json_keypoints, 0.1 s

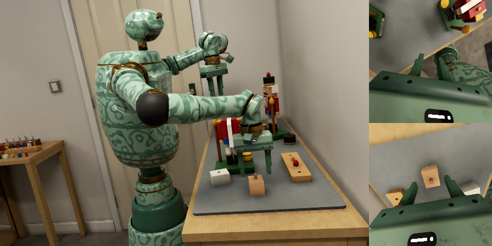R 462 -339 882, 0 0 -100, -100 -7 0, 68. L 350 1 1087, 0 0 -100, -72 -70 0, 33. Base. Camera 434 -1159 1255, -20 95 -23, 97 17 -15
{"right": {"points": [461.8, -339.1, 1001.5, 505.9, -336.5, 881.6, 418.1, -342.4, 881.5]}, "left": {"points": [349.9, 1.2, 1207.2, 330.8, -17.5, 1087.2, 369.1, 19.9, 1087.2]}, "base": [0.0, 0.0, 0.000]}

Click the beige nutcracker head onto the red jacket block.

{"right": {"points": [461.5, -339.2, 998.8, 505.6, -336.6, 878.9, 417.8, -342.5, 878.8]}, "left": {"points": [349.9, 1.0, 1207.0, 330.7, -17.6, 1087.0, 369.1, 19.7, 1087.0]}}
